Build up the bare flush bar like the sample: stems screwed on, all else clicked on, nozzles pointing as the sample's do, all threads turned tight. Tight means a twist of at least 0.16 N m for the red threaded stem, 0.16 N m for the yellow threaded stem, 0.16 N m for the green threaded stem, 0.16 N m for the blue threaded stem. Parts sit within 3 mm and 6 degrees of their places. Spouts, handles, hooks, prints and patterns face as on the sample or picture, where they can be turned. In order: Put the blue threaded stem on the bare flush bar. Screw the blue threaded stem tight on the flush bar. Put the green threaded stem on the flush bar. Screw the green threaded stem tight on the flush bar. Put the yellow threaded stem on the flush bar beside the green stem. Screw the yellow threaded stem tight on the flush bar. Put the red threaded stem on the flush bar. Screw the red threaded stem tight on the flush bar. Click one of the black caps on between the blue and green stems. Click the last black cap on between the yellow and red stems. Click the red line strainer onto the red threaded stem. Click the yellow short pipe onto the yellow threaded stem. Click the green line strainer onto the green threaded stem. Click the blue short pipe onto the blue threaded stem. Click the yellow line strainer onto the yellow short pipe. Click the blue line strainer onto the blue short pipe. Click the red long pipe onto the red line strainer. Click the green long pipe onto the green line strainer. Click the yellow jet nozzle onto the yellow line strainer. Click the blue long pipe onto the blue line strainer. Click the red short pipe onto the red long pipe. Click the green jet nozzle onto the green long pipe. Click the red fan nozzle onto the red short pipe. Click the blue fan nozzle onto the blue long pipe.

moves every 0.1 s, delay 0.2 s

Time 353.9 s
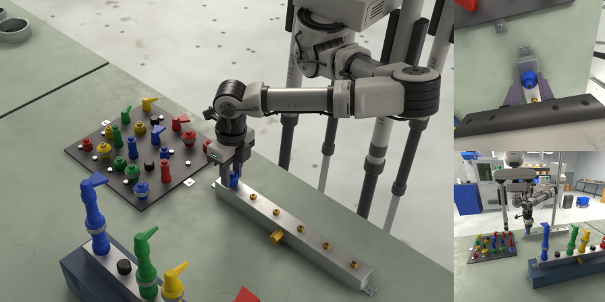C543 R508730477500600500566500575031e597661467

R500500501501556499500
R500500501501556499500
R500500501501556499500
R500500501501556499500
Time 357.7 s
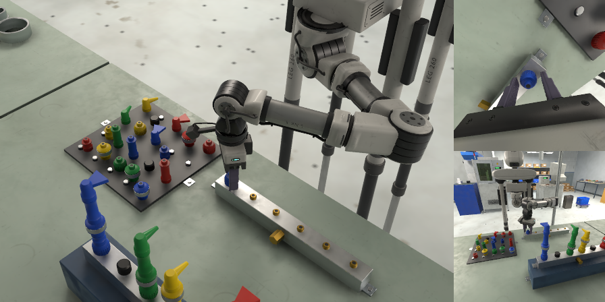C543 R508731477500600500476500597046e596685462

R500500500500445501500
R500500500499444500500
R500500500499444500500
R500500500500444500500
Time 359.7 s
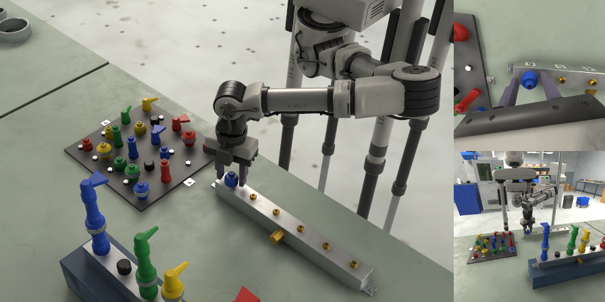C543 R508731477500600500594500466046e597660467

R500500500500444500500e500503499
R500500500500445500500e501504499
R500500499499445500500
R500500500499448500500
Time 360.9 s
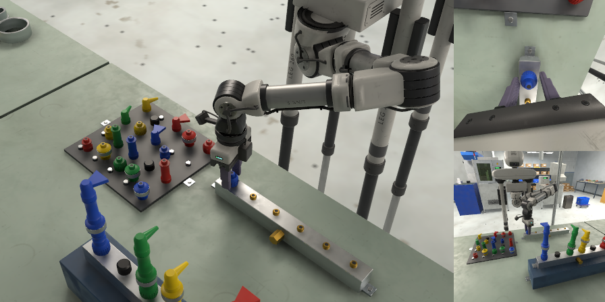C543 R508731477500600500546500589042e596655468

hold
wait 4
R500500501501523500500e503512496
R500500501501546500500
R500500501501556500500
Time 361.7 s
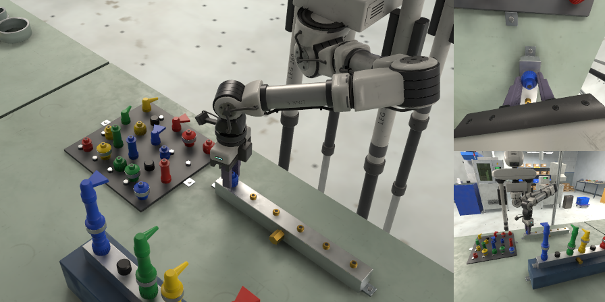C543 R508731477500600500546500589031e596655468

R500500501501557500500
R500500501501556499500e501519494
R500500501501556499500
R500500501501556499500
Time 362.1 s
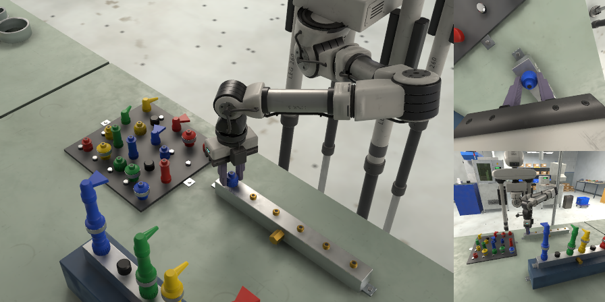C543 R508731477500600499594501534031e597663466

R500500501501556499500
R500500501501556499500
R500500501501556499500e497516496
R500500501500556499500
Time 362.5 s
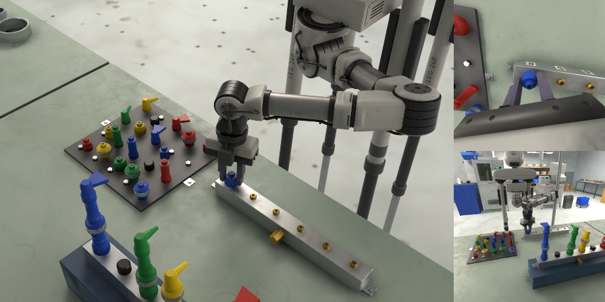C543 R508731477499600500593501463031e598670465

R500500501500556499500
R499500501500556499500
R499500501500556499500
R499500501500556499500e496513497
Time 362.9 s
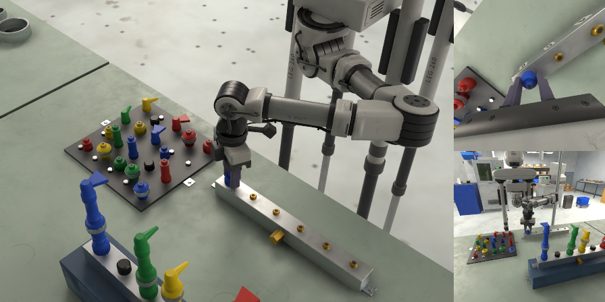C543 R508731477499600500526500404031e598676463

R499500502500556499500
R499500502501556500500
R500500502501556500500
R500500502501556499500
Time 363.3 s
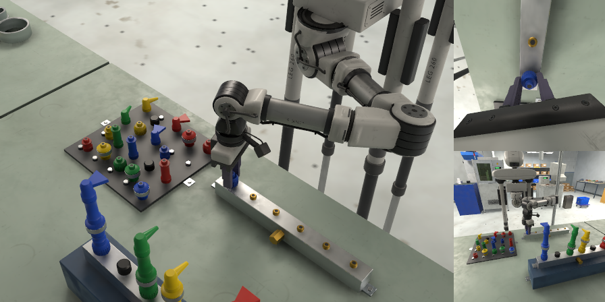C543 R508731477500600500456500410031e597681462

R500500502501556499500
R500500502501556499500e499496500
R500500502501557499500
R500500502501556498500
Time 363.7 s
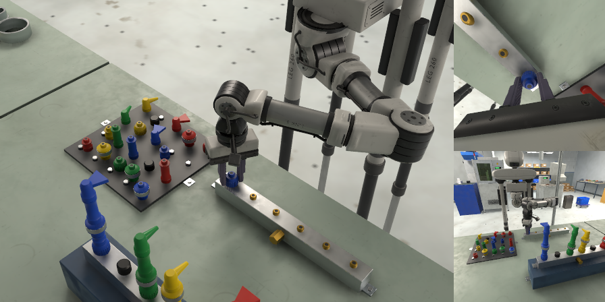C543 R508731477499600499402499481031e597685462

R500500502501556498500
R500500502501556498500
R501500502500556498500
R501500502500556499500
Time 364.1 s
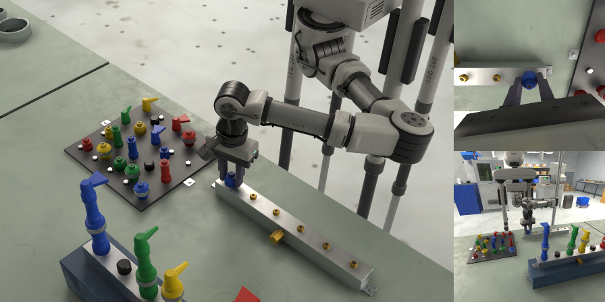C543 R508731477499600500420499560031e597685462

R501500502500553499500
R501500502500534499500
hold
hold
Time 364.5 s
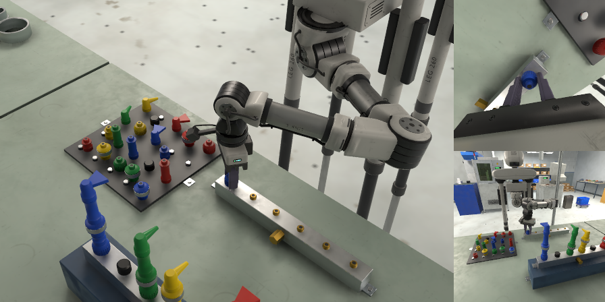C543 R508731477499600500488500599031e596689462

hold
R501500502500500499515
hold
hold
hold
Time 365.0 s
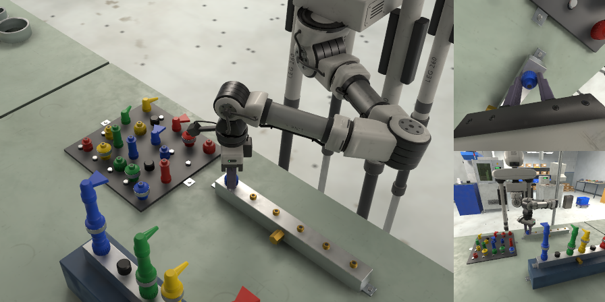C543 R508731477499600500499500600031e596689462

hold
hold
R500500500500488500500
R500500500499466500500
R500500499499450500500
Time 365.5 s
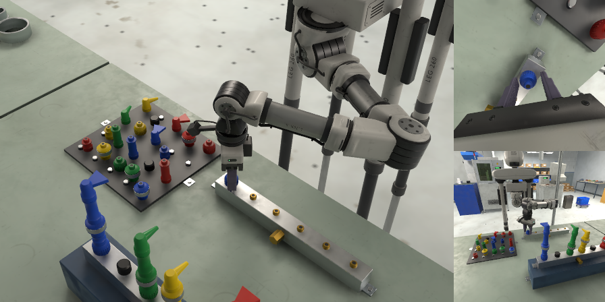C543 R509731477500600500499500600046e596689462

R500500499500445500500
R500500500500444500500
R500500500499444500500
R500500500499445500500
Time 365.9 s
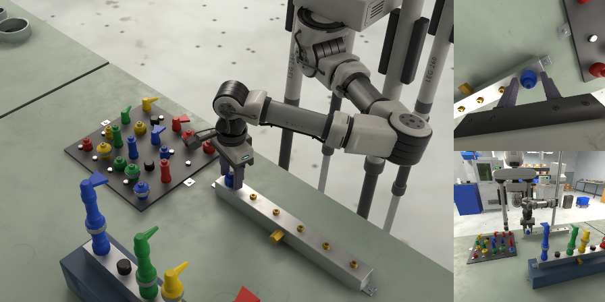C543 R508731477500600500440500580046e596686462

R500500500500445501500
R500500500500444501500
R500500500500444500500
R500500500499445500500
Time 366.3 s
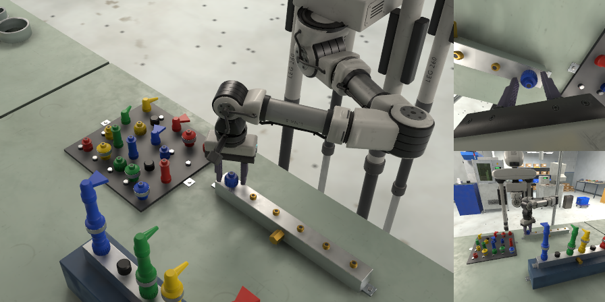C543 R508731477500600500402501520046e597681462

R500500500499445500500
R500499500499444501500e501491502
R500499500500444501500
R500500500500445501500
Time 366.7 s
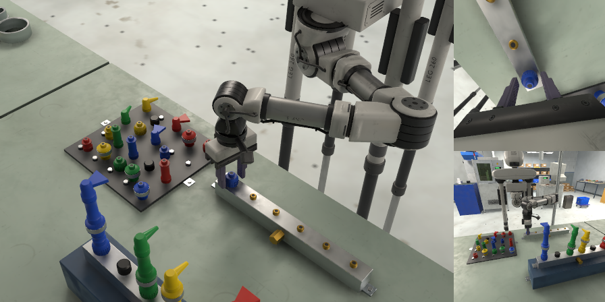C543 R508731477500600500425500434046e597676463

R500500500499445500500
R500500500499444500500
R500500500500444500500
R500500500500445501500
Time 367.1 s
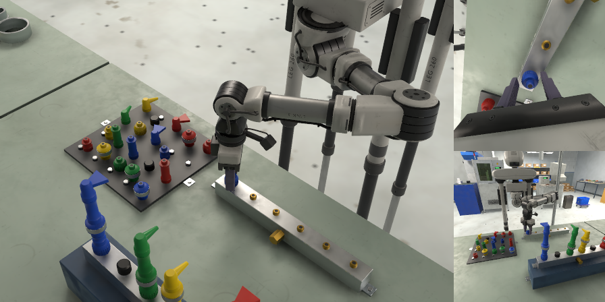C543 R508731477500600500498500400046e597671464

R500500500499445501500
R500500500499444500500
R500500500500444500500
R500500500500445500500e499487504
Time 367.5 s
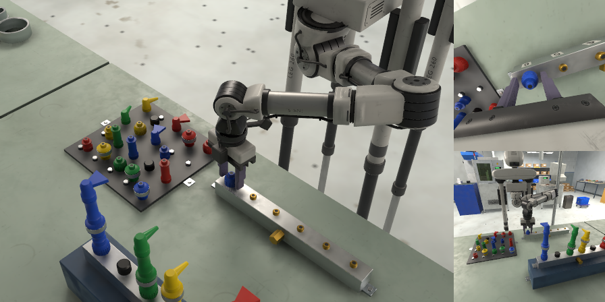C543 R508731477500600500572500431046e597664466

R500500500500445500500e501503499
R500500500499444500500
R500500499499444500500e500494502
R500500500499445500500e501503499
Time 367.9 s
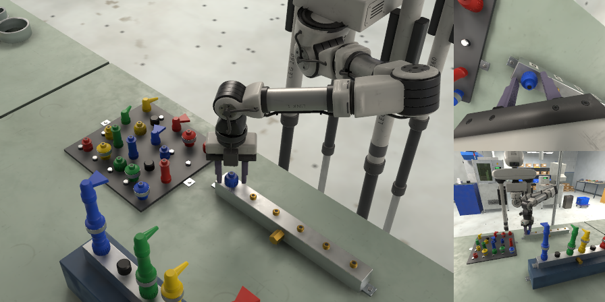C543 R508731477500600500600500506046e597660467

R499500500499445501500
R500500500500457500500e500496501
R500499500500478500500
R500500500
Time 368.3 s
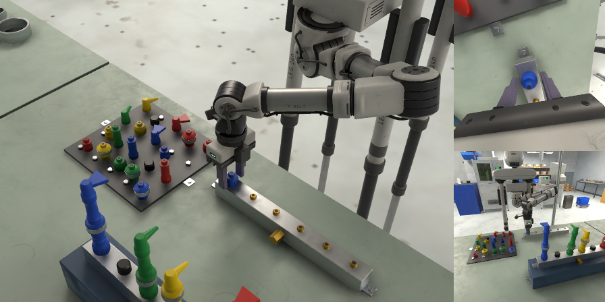C543 R508731477500600500563500577046e597659467

R500500500
R500500500500501500460
R500500500500500500460
R500500500500500500460
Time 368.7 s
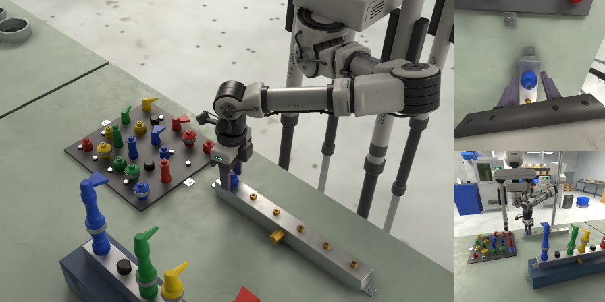C543 R508731477500600500547500588046e597659467

hold
R500500500500500500464
hold
hold
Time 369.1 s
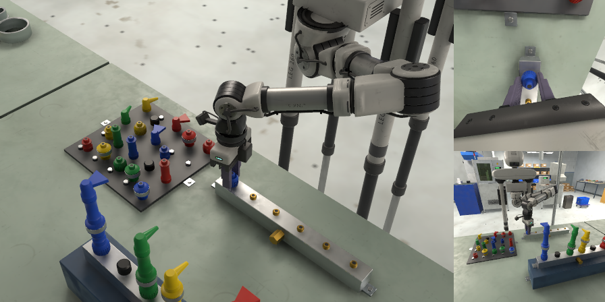C543 R508731477500600500547500588031e597659467

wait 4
R500500501501523500500
R500500501501546499500
R500500501501556499500
R500500501501556499500
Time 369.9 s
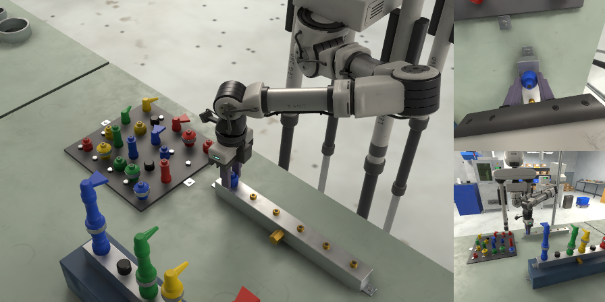C543 R508731477500600500558500582031e597660467

R500500501501556499500e501520494
R500500501501556499500
R500500501501556499500
R500500501501556498500
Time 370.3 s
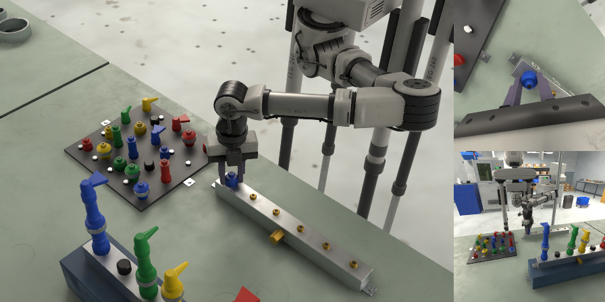C543 R508731477499600499600501503031e598667465

R500500501501556498500
R500500501500556499500
R500500501500556499500e497514497
R500500501500556499500
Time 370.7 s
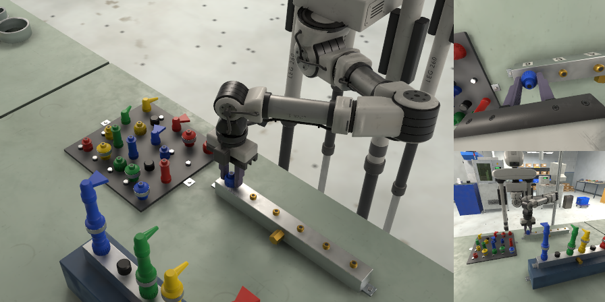C543 R508731477499600500577501436031e598673464

R499500501500557499500
R499500501500557499500
R499500502500556499500
R500500502501556500500e499514498
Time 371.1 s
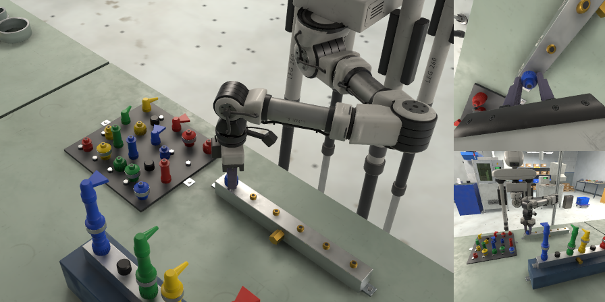C543 R508731477500600500495500400031e597678463

R500500502501556500500
R500500502501556499500
R500500502501556499500
R500500502501556499500
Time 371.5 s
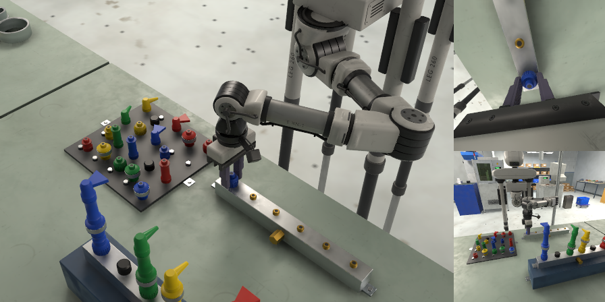C543 R508731477500600499430499428031e597683462

R500500502501557499500e500495500
R500500502501557498500
R500500502501556498500
R500500502501556498500
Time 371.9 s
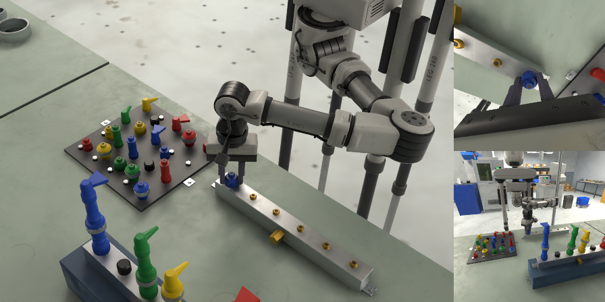C543 R508731477499600499400499503031e597684462

R500500502501556498500
R501500502500556498500
R501500502500556499500
R501500502500553499500e496509499
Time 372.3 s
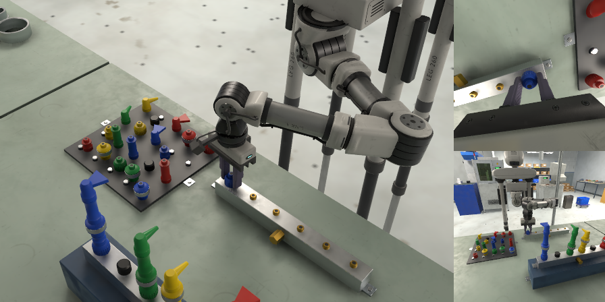C543 R508731477499600500442499582031e596686462

R501500502500534499500
hold
R501500502500503499500
hold
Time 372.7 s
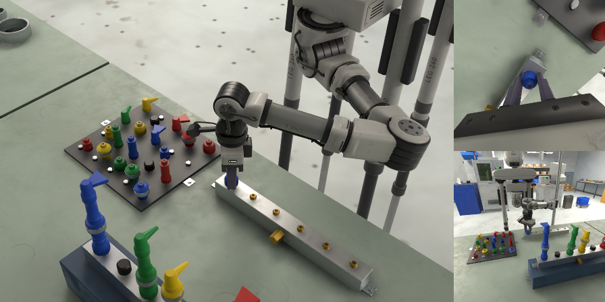C543 R508731477499600500497500600031e596690462

R501500502500501499515
hold
hold
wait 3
R500500500500497500500e500495500
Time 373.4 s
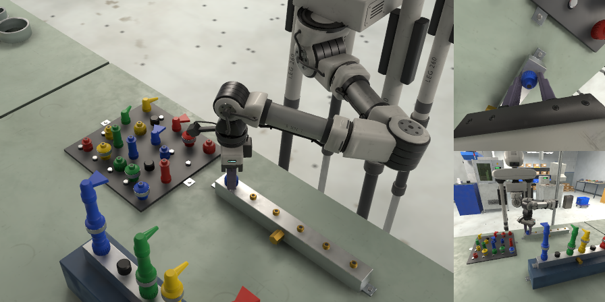C543 R508731477500600500499500600040e596689462

R500500500500478500500e503477502
R500500500499458500500
R500500499499448500500
R500500499500446501500
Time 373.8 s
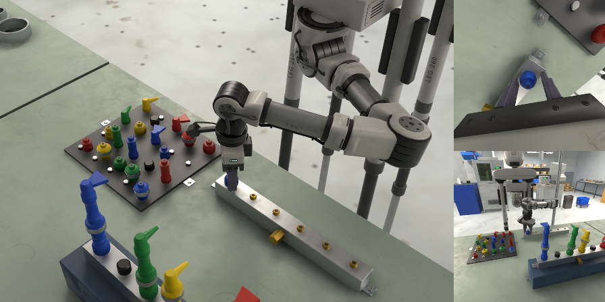C543 R508731477500600500486500599046e596685462

R500500500500445501500
R500500500500446500500
R500500500500446500500
R500500500499446500500
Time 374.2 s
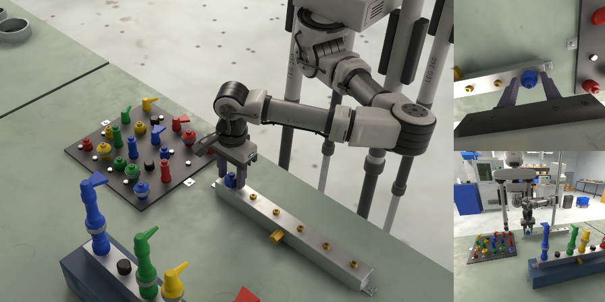C543 R508731477500600500420500560046e597680463

R500500500499446500500
R500500500500446500500
R500500500500446501500
R500500500499446501500
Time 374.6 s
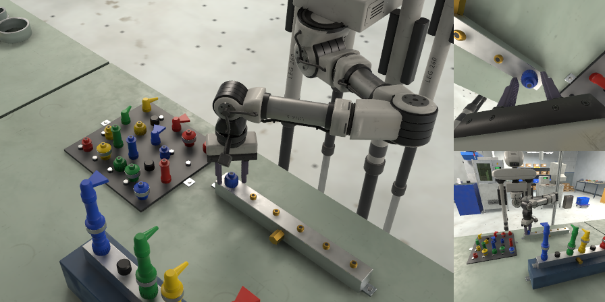C543 R508731477500600500401500484046e597674463

R500500500499446500500e500489502
R500500500500445500500
R499500500500445501500e500492502
R500500500499446501500
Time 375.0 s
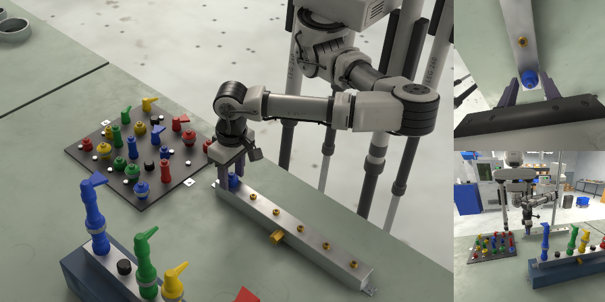C543 R508732477500600500443500418046e597669465

R500500500499446500500
R500499500500446500500
R500499500500446501500
R500500499499446500500e500489503
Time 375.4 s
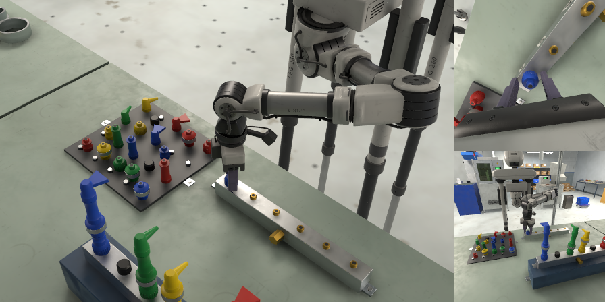C543 R508732477500600500510500401046e597664466

R500500500500446500500e499493502
R500500500500450500500e501507498
R500500500499468500500e502513496
R500500500500488500500
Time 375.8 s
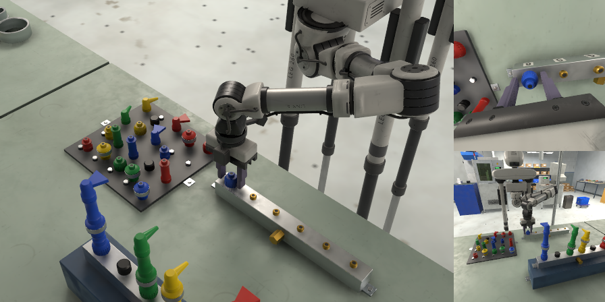C543 R508731477500600500579500438046e596659467

R500500500500498500500
R500500500500500500460
R500500500500500500460
R500500500500501500460
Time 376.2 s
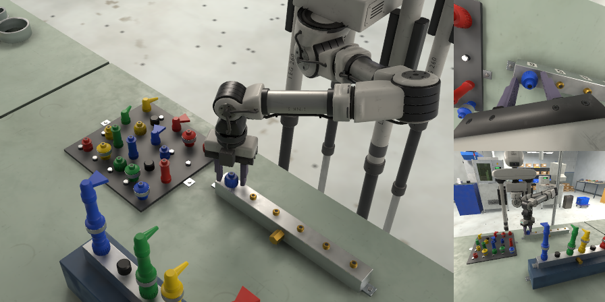C543 R508731477500600500596500473046e597662466

hold
R500500500500500500468
hold
hold
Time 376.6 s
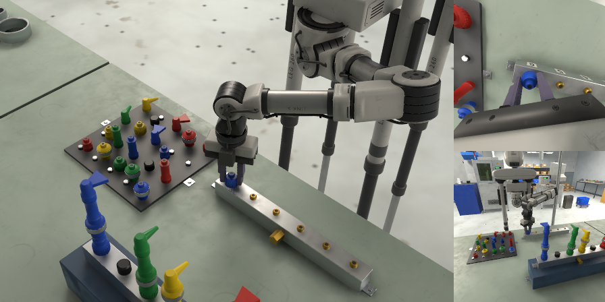C543 R508731477500600500596500472030e597662466

hold
R500500500500522500500
R500500500500541500500
R500500500500533500500
R500500501500515500500
hold
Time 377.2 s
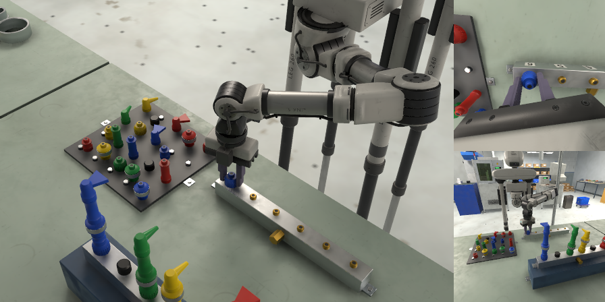C543 R508731477500600500585500447032e597664466

hold
R500500500500502500515
hold
hold
hold
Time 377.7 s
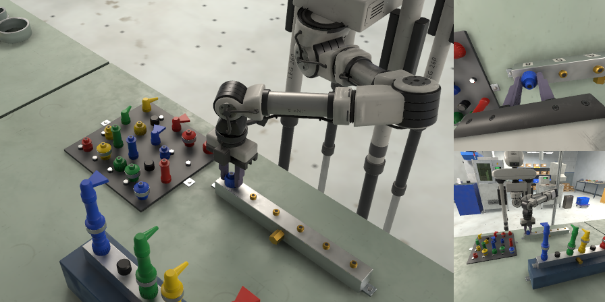C543 R508731477500600500578500438031e597665466

hold
hold
R500495500
R500486500
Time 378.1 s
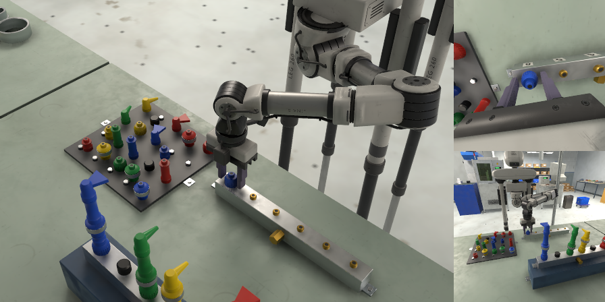C543 R508731477500600500577500437046e597665465

R499477500
R497471501500501500500
R488471504500505500500
R474476508500509500500
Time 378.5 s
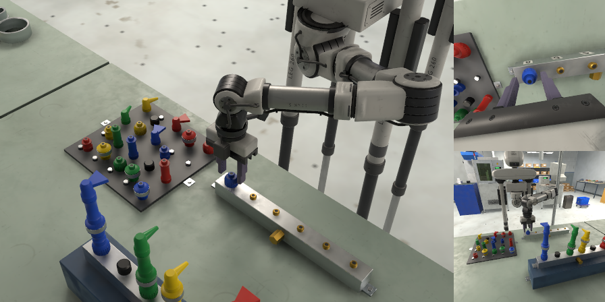C543 R508726477500600500577500436046e597663466

R462482512500513500500
R455486515501515500500
R451488516500516500500
R450490516500516500500
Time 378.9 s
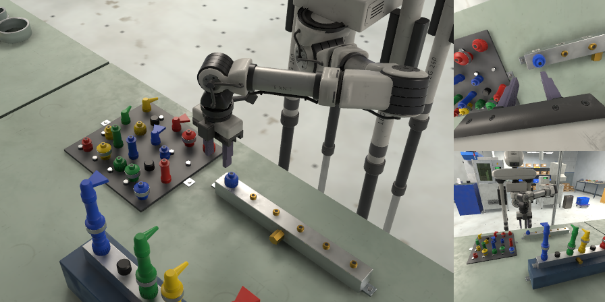C543 R498715480500600500569500427046e587658464

R450491517500516500500
R450492517500516500500
R450494516500516500500
R450495516500516501500
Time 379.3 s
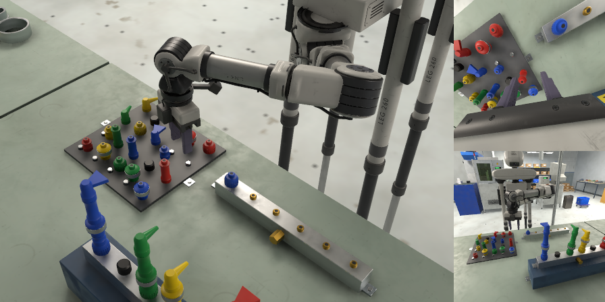C543 R477710487500600500549500413046e563656462

R450499516500516501500
R451503516499516501500
R457511515499515500500
R465520512500513500500
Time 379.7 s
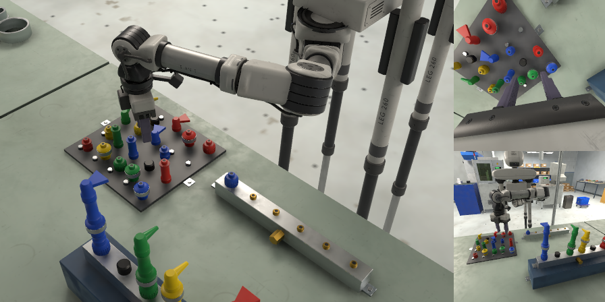C543 R455708494500600501527500404046e540657465

R476530507500511501500
R488540503500507501500
R497540501500504501500
R500532500
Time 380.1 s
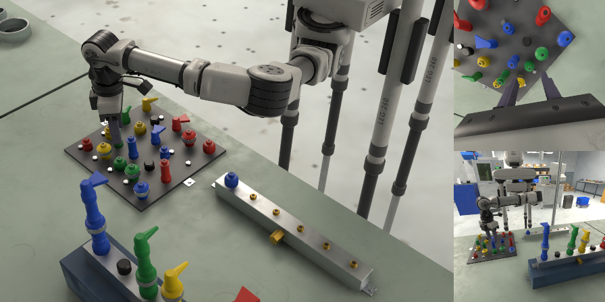C543 R440717499501600500507500400046e524662469

R501520499
hold
R500502500
hold
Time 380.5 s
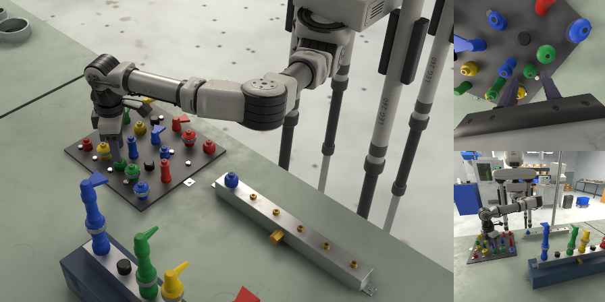C543 R439730500500600500504500400046e523669468

hold
R500507500
R500514499
R500519500e498513498
R500518500
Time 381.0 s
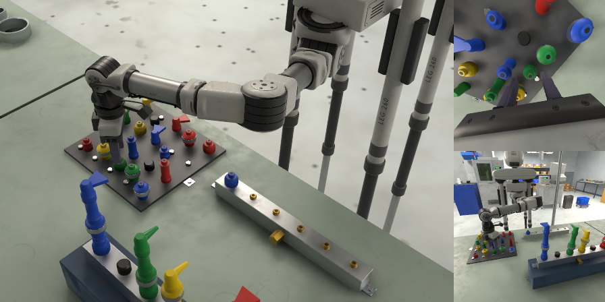C543 R439731500500600500504500400046e523670468

R500514500
R500509500
R500505500
hold
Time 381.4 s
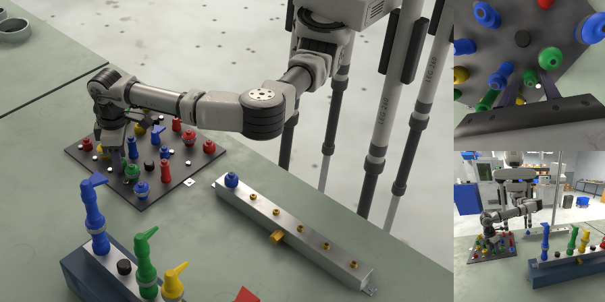C543 R439739499500600500504500400046e523674467

hold
R500500500500500500460
R500500500500500500460
R500500500500500500460
hold
R500500500500500500460
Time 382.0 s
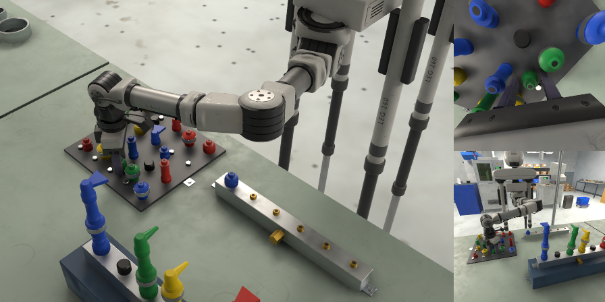C543 R439740499500600500504500400046e523675467

hold
R500498500
R500490500
R500479500500499500500
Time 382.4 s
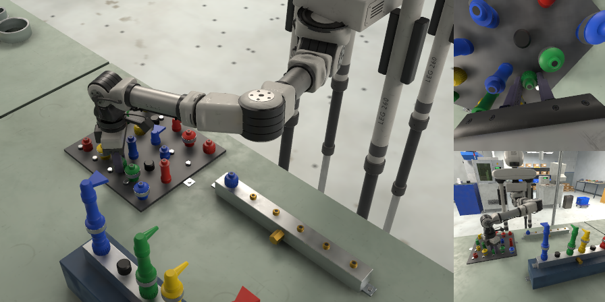C543 R439740499500600500504500400030e523675467

R503468498500495500500
R508462496500491500500
R517463492500487500500
R528467486500484499500
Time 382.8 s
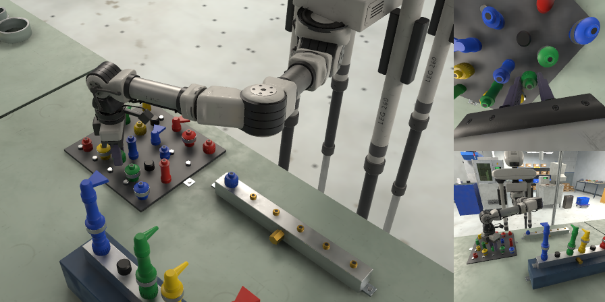C543 R439732499500600500507500400030e524671467

R537473481500482500500
R543480479500481500500
R546486478500481500500
R546491477501482499500
